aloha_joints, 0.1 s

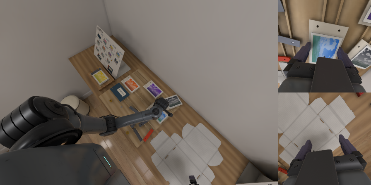R joints -42 3 13 136 -3 -78 31, 251 -356 131, 27 -20 -94, -56 -83 2, 94. L joints 8 -4 -27 81 33 -90 81, 445 89 31, 0 0 -100, 100 -5 0, 91. Torso joints 577. Base. Head 47 66. Camera 201 43 867, 28 30 -91, 73 -68 0
[0.141, -0.071, -0.463, 1.415, 0.578, -1.573, 1.415, 0.97, -0.735, 0.049, 0.221, 2.374, -0.048, -1.361, 0.539, 1.00, 0.577, 0.000, 0.000, 0.000, 0.819, 1.152]

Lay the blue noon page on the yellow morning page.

[0.146, -0.058, -0.476, 1.440, 0.585, -1.602, 1.418, 0.87, -0.735, 0.051, 0.219, 2.374, -0.047, -1.361, 0.541, 1.00, 0.578, 0.000, 0.000, 0.000, 0.818, 1.152]
